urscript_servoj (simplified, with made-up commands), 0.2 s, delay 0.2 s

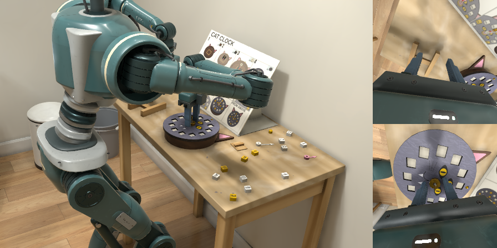R joints 78 25 -95 117 -105 86 159, 335 -42 842, 0 -1 -100, 91 41 0, 39. L joints 103 55 -116 124 -92 73 -88, 367 214 879, -1 0 -100, 42 -91 0, 60. Torso joints 363. Base. Camera -382 -1105 1519, 48 74 -47, 85 -53 4
right: servoj([1.3582, 0.4304, -1.6600, 2.0448, -1.8255, 1.5080, 2.7781])
right: rq_move(165)
left: servoj([1.8000, 0.9572, -2.0238, 2.1594, -1.5991, 1.2801, -1.5322])
left: rq_move(116)
set_torso([0.363])
set_base([0.000, 0.000, 0.0000])

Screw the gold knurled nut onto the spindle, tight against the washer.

right: servoj([1.4124, 0.4286, -1.7206, 2.0517, -1.8043, 1.4521, 1.9458])
